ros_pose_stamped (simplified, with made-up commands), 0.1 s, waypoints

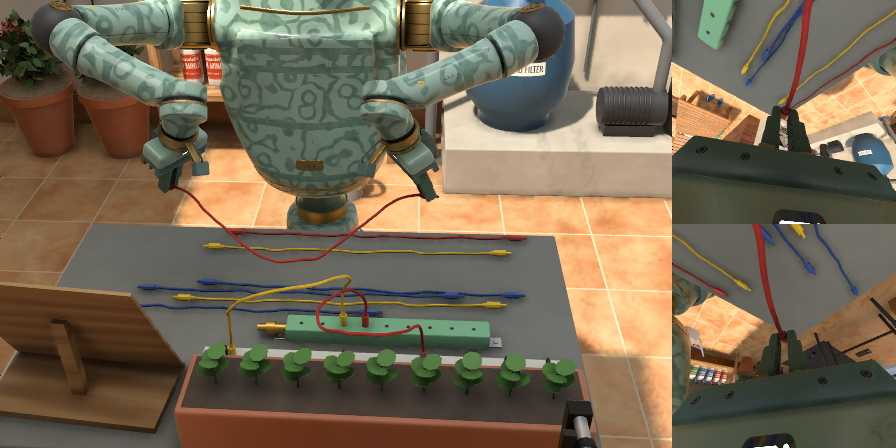R 380 -232 212, -24 -34 -91, 82 -57 -1, 11. L 392 247 216, -20 35 -92, -88 -48 0, 11. Base. Camera 1610 231 993, -81 -10 -57, -10 99 -3
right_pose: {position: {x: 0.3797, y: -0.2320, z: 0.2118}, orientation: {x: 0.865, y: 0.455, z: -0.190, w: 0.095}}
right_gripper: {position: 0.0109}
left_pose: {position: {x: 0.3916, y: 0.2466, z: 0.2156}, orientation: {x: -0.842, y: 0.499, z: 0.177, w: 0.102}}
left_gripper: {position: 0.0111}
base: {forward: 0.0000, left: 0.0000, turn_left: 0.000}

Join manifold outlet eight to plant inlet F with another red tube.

right_pose: {position: {x: 0.4187, y: -0.1751, z: 0.2429}, orientation: {x: 0.927, y: 0.359, z: -0.100, w: 0.037}}
right_gripper: {position: 0.0000}
left_pose: {position: {x: 0.4338, y: 0.2356, z: 0.2503}, orientation: {x: -0.908, y: 0.408, z: 0.092, w: 0.040}}
left_gripper: {position: 0.0000}
base: {forward: 0.0000, left: 0.0003, turn_left: 0.001}
